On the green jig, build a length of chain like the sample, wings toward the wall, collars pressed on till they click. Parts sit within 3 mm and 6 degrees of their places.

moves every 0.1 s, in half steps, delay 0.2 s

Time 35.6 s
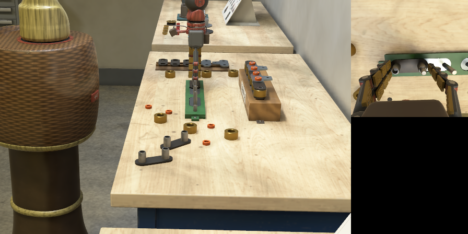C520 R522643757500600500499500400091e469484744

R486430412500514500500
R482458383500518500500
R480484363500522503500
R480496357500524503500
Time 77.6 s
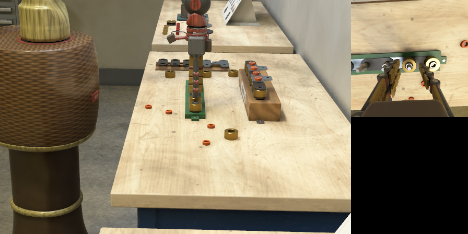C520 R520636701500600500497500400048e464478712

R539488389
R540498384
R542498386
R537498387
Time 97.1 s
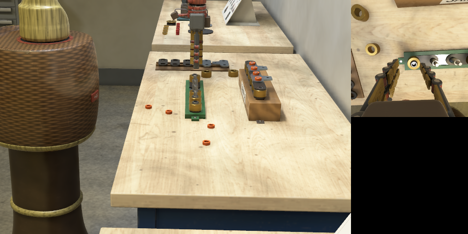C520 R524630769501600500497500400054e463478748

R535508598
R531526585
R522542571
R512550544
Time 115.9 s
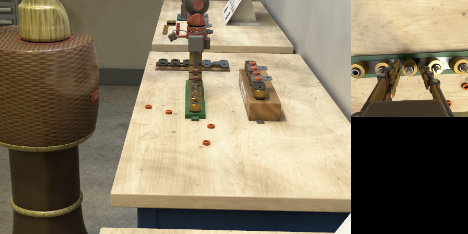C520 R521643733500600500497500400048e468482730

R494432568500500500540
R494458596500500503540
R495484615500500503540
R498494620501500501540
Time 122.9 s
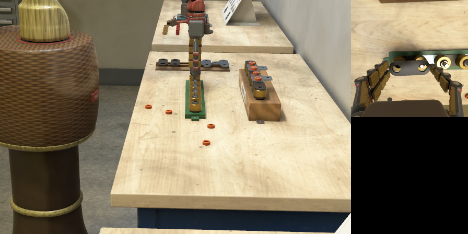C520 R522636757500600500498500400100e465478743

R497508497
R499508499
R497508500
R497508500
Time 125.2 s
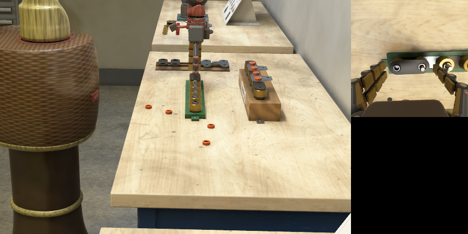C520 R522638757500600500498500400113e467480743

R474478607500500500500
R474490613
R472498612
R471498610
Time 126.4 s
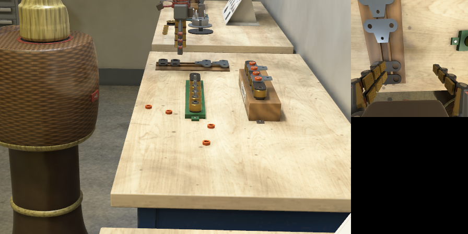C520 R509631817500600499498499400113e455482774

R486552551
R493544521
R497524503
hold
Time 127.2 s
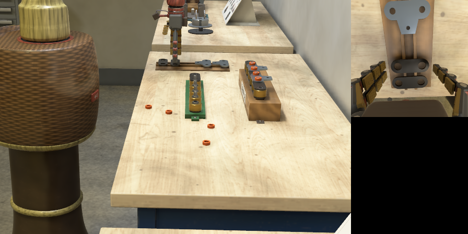C520 R505644834500600500497500400113e457493787

R497518497
R497512497500500500479
R497506497
hold
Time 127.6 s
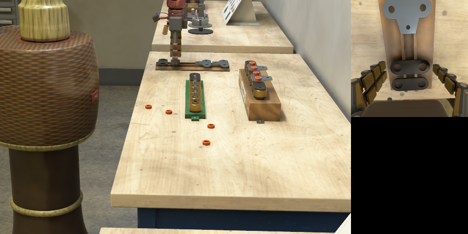C520 R505647835500600500497500400113e458495788

hold
hold
hold
hold
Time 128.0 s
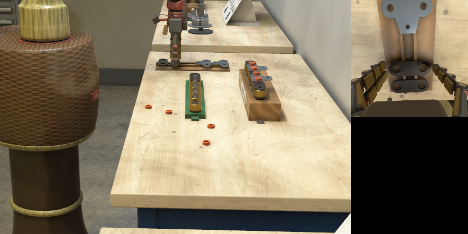C520 R505648834500600500497500400109e458496788

hold
hold
hold
hold
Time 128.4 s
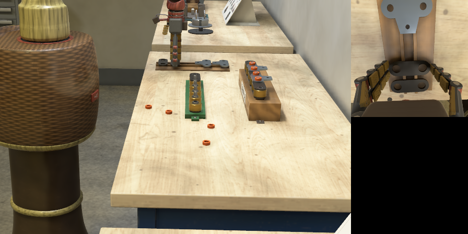C520 R505648834500600500497500400100e458496788

hold
R497492497
R499468496
R500440486
R505418456
R509416418
R515430387
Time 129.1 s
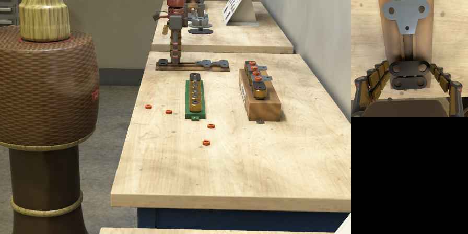C520 R506643834500600500497500400100e456492786

R518450370
R519470360
R519480360
R519488360
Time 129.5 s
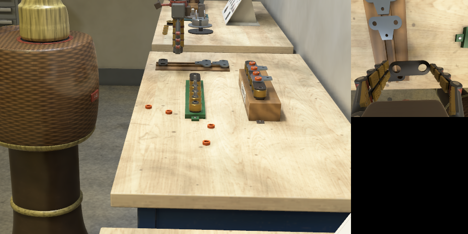C520 R508629814500600501498501400100e454479771

R519492357
R518496356
R518496356
R519498357
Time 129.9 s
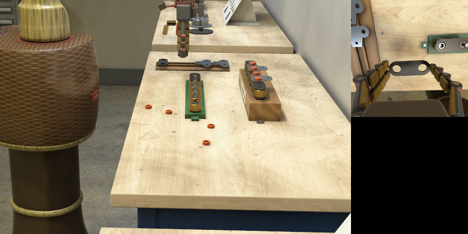C520 R512627786500600501498501400100e455474756

R521496359
R519498357
R519500357
R519508363
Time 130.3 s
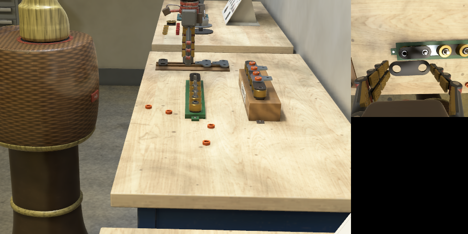C520 R516627758499600501498501400100e457472742

R516518377496502499500
R510532414
R503538452
R500528483
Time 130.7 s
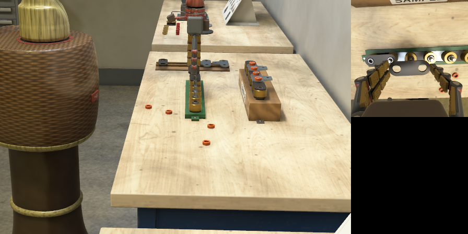C520 R520628731500600501497501400100e460473728

hold
hold
R497496497
hold
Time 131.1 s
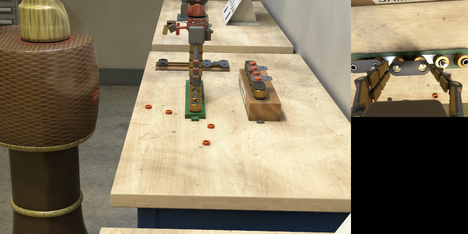C520 R521634725500600499497499400100e464476726

hold
hold
R497500500
R497504500501498499500
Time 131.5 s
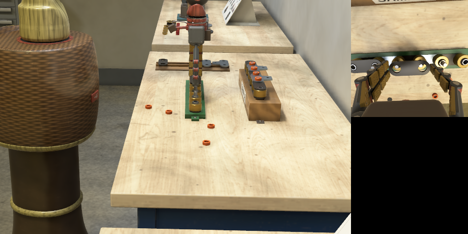C520 R521634725500600500497500400100e464476726

R497506500
R499508499
R499508499
R499510499
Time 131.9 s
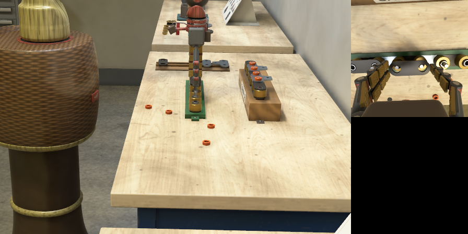C520 R521635725500600500498500400100e464477725

R496508499
R496508499
R496508499
R499508499
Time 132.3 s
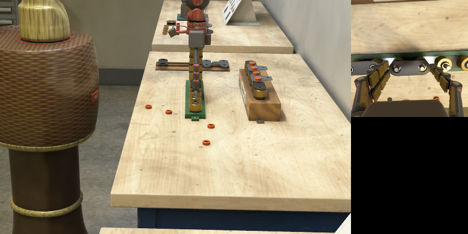C520 R521638725500600500498500400100e466479725

R499508499
R499506499
R499502499
hold
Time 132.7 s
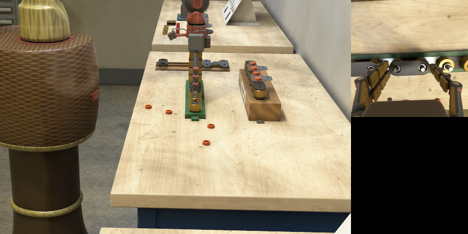C520 R521640725500600500498500400100e467480725

hold
R499498499500500500510
hold
hold
hold
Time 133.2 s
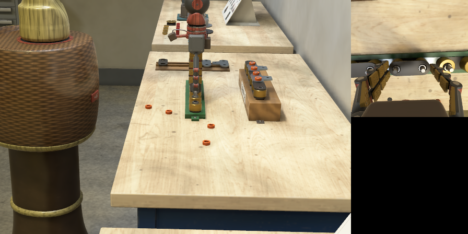C520 R521641725500600500498500400100e468481726

hold
R496496499
R496496499500500500503
R497476500
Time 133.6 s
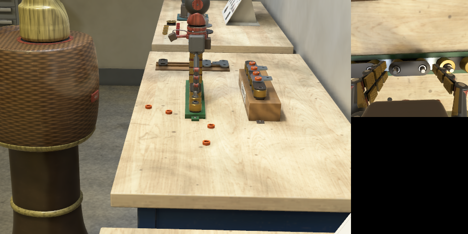C520 R521641725500600500498500400110e468481725

R497448503
R490432535
R473442580
R464464620
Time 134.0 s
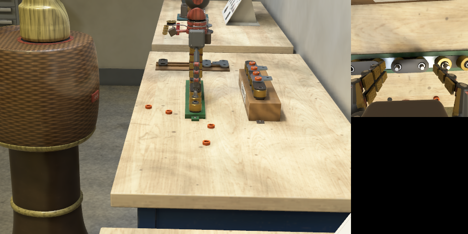C520 R521635726500600500498500400113e465478726

R461482637
R461494640
R461498640
R460498638
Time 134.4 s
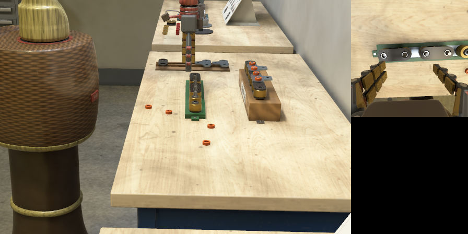C520 R515629750501600499497499400113e458472737

R458498640504498501500
R460498641
R460498641
R460500641
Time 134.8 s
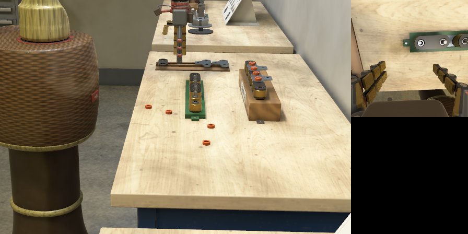C520 R507629778500600499498499400113e454473751

R460502641
R461508640
R460516638
R462532630
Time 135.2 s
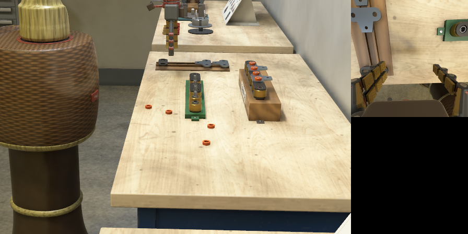C520 R500630806501600499498499400113e450475766

R467546617
R474558582
R486558545
R493540516
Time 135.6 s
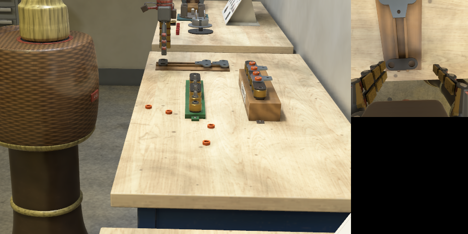C520 R494637832501600499498499400113e448484782

R496518501503498500500
hold
R497498497
hold
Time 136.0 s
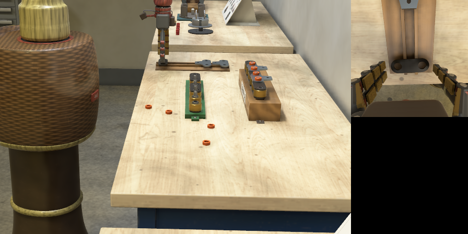C520 R493644835500600499499499400113e450490788

R500500500
R501508499
R500514497500498500500
R497514497
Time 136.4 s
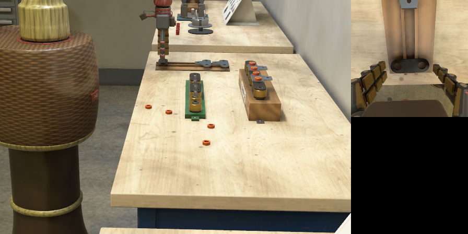C520 R493645835500600500499500400113e450491788

R499508499500500500478
R499502499
hold
hold
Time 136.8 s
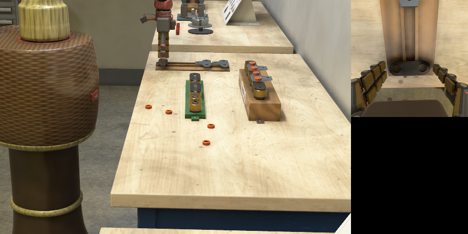C520 R493648835500600499500499400113e451493789

hold
hold
hold
hold
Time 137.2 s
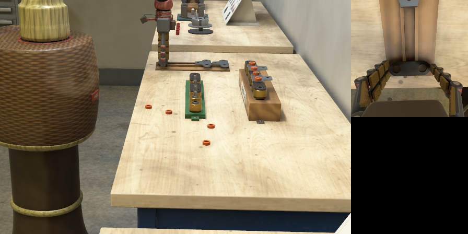C520 R493648835500600499499499400100e451493789

hold
hold
R497488497
R497462494
R500434480
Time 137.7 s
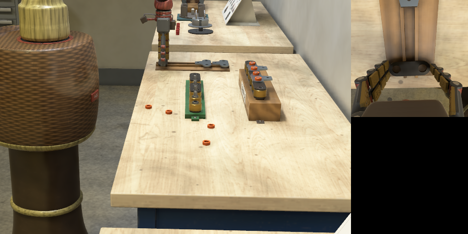C520 R493648835500600499499499400100e451493789

R509412446
R515414407
R523432379
R525454363
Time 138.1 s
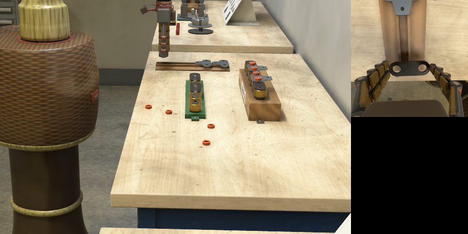C520 R494635829500600500500500400100e449485783

R528472357
R528480357497502500500
R526488353
R526492353
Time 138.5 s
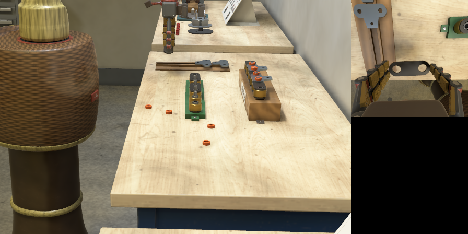C520 R499627802500600501500501400100e448474766

R526496353
R526496353
R525498352
R528498352497502497500
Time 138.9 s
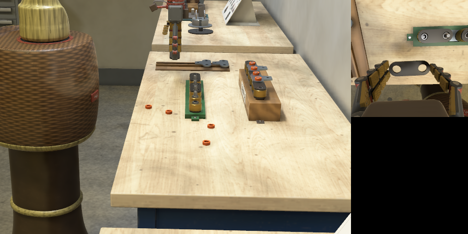C520 R505626773499600501499501400100e450470751

R528498352
R526498353
R526496353
R528498352497502500500
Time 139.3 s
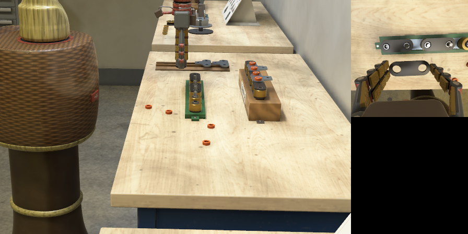C520 R510626744500600502498502400100e452469736

R528498352
R526504353
R525512360
R521526379
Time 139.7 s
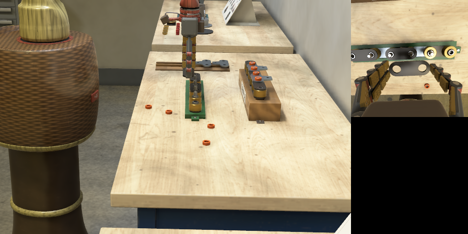C520 R516626715500600502497502400100e455470721

R513538419
R506540458496502499500
R500526486
hold
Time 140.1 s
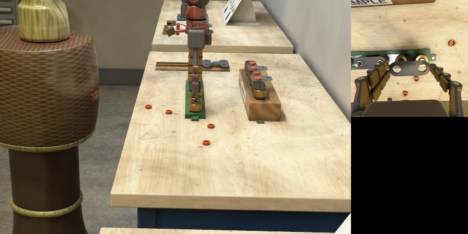C520 R519632694500600502497502400100e460475709

hold
hold
hold
R501500499500498500500
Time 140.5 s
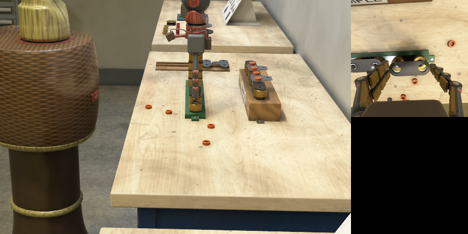C520 R519634694500600500496500400100e462477708

R503504500
R501506501
R499508501
R497508500
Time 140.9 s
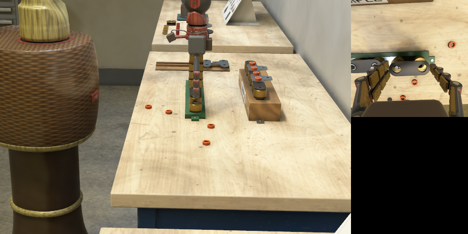C520 R520635694500600500497500400100e463478708

R496508499
R499508499
R499508499
R499508499
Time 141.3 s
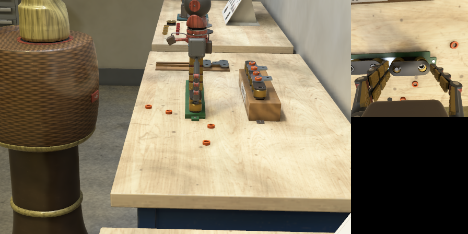C520 R520638694500600500497500400100e464480708

R499508499
R497508500
R496508499
hold
